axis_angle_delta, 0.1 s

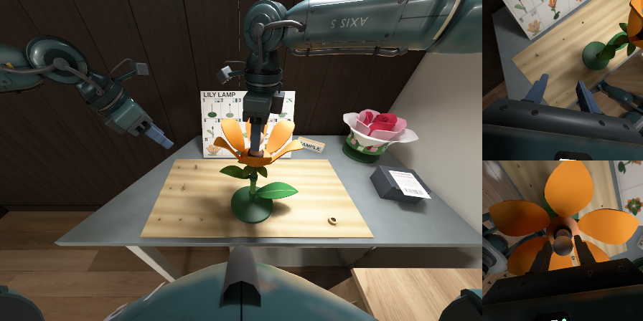R 437 -39 290, 0 0 -100, 96 -27 0, 44. L 462 205 277, 30 -36 -89, -77 -64 0, 55. Base. Head 0 42. Camera 113 0 513, 74 0 -67, 0 -100 0

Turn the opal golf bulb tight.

right position: 0.1 0.0 0.0; rotation: 0.00 0.00 1.00 30.0
left position: 0.0 0.0 0.0
base: 0.0 0.0 0.0
